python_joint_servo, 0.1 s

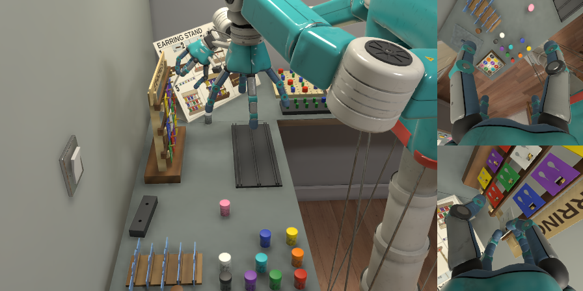R joints 30 57 -23 96 41 -67 40, 587 -433 263, 66 -7 -74, 73 -15 67, 56, tips 0 -58 123, 0 0 118, 0 12 122, -30 0 123. L joints 91 42 -62 92 -81 102 -19, 457 120 428, 0 0 -100, 1 -100 0, 126, tips 0 73 123, 73 0 123, 0 -73 123, -73 0 123. Torso joints 589. Base. Camera 559 861 812, -5 -84 -54, -100 8 -3
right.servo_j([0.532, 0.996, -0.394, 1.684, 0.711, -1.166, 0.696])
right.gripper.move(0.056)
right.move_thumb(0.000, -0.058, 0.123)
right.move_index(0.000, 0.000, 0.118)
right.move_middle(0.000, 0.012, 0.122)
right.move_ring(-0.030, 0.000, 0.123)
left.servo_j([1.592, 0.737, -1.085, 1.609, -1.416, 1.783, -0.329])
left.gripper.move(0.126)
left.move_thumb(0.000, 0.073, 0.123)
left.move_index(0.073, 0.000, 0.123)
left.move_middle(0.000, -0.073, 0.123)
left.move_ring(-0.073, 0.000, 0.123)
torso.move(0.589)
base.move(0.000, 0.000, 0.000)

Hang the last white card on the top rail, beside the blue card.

right.servo_j([0.551, 0.988, -0.404, 1.665, 0.708, -1.181, 0.694])
right.gripper.move(0.041)
right.move_thumb(0.000, -0.057, 0.123)
right.move_index(0.000, 0.000, 0.119)
right.move_middle(0.000, 0.007, 0.120)
left.servo_j([1.592, 0.737, -1.085, 1.608, -1.416, 1.783, -0.330])
